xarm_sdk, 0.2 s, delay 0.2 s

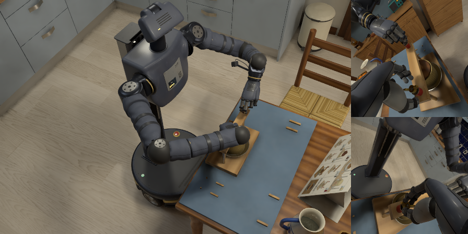R 455 -102 1000, -3 2 -100, -76 65 3, 8, tips 16 34 124, 25 56 126, 6 58 125, -10 43 56, -22 42 51. L 437 118 999, 1 -3 -100, -25 97 -3, 43, tips 15 -18 124, 24 -75 126, 6 -76 126, -10 -40 66, -21 -40 59. Base. Camera 842 -858 2295, -40 46 -79, 81 57 -8
right.set_servo_cartesian([455.0, -101.7, 999.9, 178.1, -0.3, -130.6])
right.set_gripper_position(73)
right.move_thumb(15.6, 34.1, 124.4)
right.move_index(24.6, 56.3, 125.8)
right.move_middle(6.1, 58.5, 124.7)
right.move_ring(-10.2, 43.1, 55.9)
right.move_little(-21.9, 41.7, 50.7)
left.set_servo_cartesian([436.9, 117.8, 999.0, -178.3, 0.1, -165.8])
left.set_gripper_position(377)
left.move_thumb(14.6, -18.0, 124.4)
left.move_index(23.9, -75.3, 125.7)
left.move_middle(5.8, -75.8, 125.6)
left.move_ring(-9.8, -39.9, 65.9)
left.move_little(-21.2, -39.6, 59.1)
base.move(0.0, 0.0, 0.0)

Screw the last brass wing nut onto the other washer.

right.set_servo_cartesian([455.0, -101.6, 998.0, 178.1, -0.3, -130.5])
right.set_gripper_position(122)
right.move_thumb(15.4, 31.1, 124.7)
right.move_index(24.5, 59.8, 125.9)
right.move_middle(6.1, 62.0, 125.1)
right.move_ring(-10.6, 42.5, 55.7)
right.move_little(-21.2, 40.8, 51.2)
left.set_servo_cartesian([436.8, 117.8, 999.1, -178.3, 0.1, -165.8])
left.move_thumb(14.7, -18.1, 124.4)
left.move_index(23.9, -75.4, 125.6)
left.move_middle(5.8, -75.9, 125.5)
left.move_ring(-9.8, -40.0, 65.5)
left.move_little(-20.9, -39.6, 59.2)
